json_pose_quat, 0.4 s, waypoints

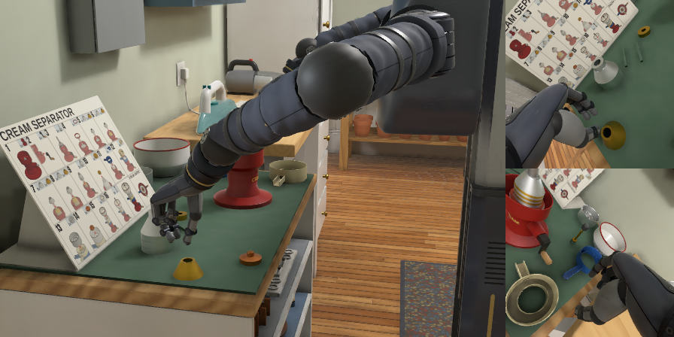R 426 -411 159, 0 0 -100, 92 39 0, 36, tips 15 12 124, 15 82 125, 7 44 75, -10 40 65, -22 39 59. L 492 276 81, 3 -1 -100, -93 38 -3, 15, tips 15 -32 124, 24 -61 125, 6 -62 125, -10 -40 66, -21 -39 60. Base. Camera 156 1319 517, 18 -95 -27, -98 -19 0
{"right": {"position": [0.426, -0.411, 0.159], "rotation": [0.001, 0.550, 0.835, -0.001], "gripper": 0.036, "thumb": [0.015, 0.012, 0.124], "index": [0.015, 0.082, 0.125], "middle": [0.007, 0.044, 0.075], "ring": [-0.010, 0.040, 0.065], "little": [-0.022, 0.039, 0.059]}, "left": {"position": [0.492, 0.276, 0.081], "rotation": [0.011, -0.557, 0.830, -0.012], "gripper": 0.015, "thumb": [0.015, -0.032, 0.124], "index": [0.024, -0.061, 0.125], "middle": [0.006, -0.062, 0.125], "ring": [-0.010, -0.040, 0.066], "little": [-0.021, -0.039, 0.060]}, "base": [0.000, 0.000, 0.000]}

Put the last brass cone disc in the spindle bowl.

{"right": {"gripper": 0.035, "middle": [0.007, 0.043, 0.074], "ring": [-0.010, 0.040, 0.066], "little": [-0.021, 0.039, 0.059]}, "left": {"position": [0.491, 0.275, 0.038], "rotation": [0.010, -0.561, 0.828, -0.012], "gripper": 0.014}}
